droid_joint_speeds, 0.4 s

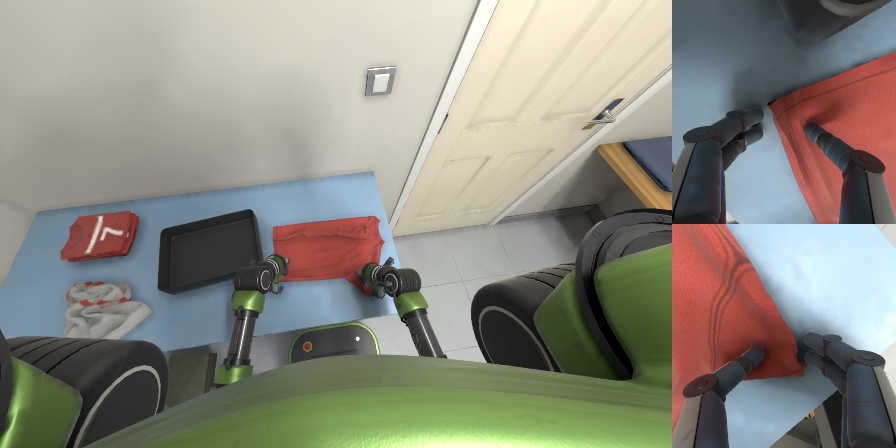R joints -6 -35 119 -153 53 -44, 290 -157 837, 0 0 -100, -76 -65 -1, 44, tips 0 -31 145, 12 30 146, -12 30 147. L joints -10 -25 114 15 -52 157, 357 149 838, 0 0 -100, 88 -47 0, 45, tips 0 31 145, 12 -30 147, -12 -30 146. Torso joints 716. Base. Head -8 62. Camera 93 -9 1703, 46 -7 -88, -14 -99 0

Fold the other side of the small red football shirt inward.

[0.00, 0.00, 0.00, 0.00, 0.00, 0.00, 0.72, 0.000, 0.013, 0.000, 0.000, -0.014, 0.000, 0.000, -0.014, 0.000, 0.00, 0.00, 0.00, 0.00, 0.00, 0.00, 0.72, 0.000, -0.012, 0.000, 0.000, 0.013, 0.000, 0.000, 0.014, 0.000, 0.000, 0.000, 0.000, 0.000, 0.00, 0.00]
